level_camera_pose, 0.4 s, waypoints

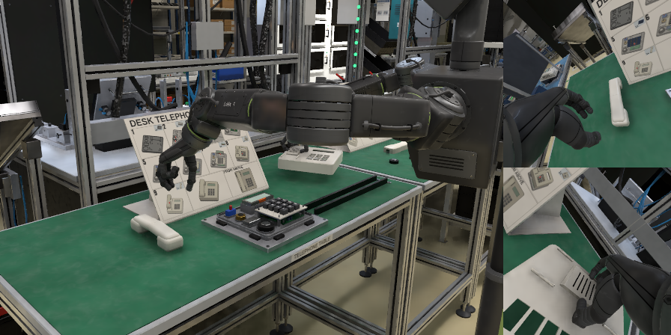R 154 428 1601, 0 100 0, -93 0 36, 22, tips 13 15 91, 15 62 91, 5 38 53, -8 35 48, -18 35 43. L -157 334 971, 2 100 1, 96 -1 -30, 31, tips 13 -17 104, 20 -61 105, 5 -62 105, -8 -34 56, -18 -33 50. Base. Camera 506, 0 29 96, 100 0 0
R538607650500600500407500536022t500500500i500500500m500500500r500500500l500500500 L461584493502600501596499470031t500500500i500500500m500500500r500500500l500500500 B500500500

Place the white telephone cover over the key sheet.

R537605637500600499403500525008t501516495i502485494r500501499 L461584493502600502596499470032
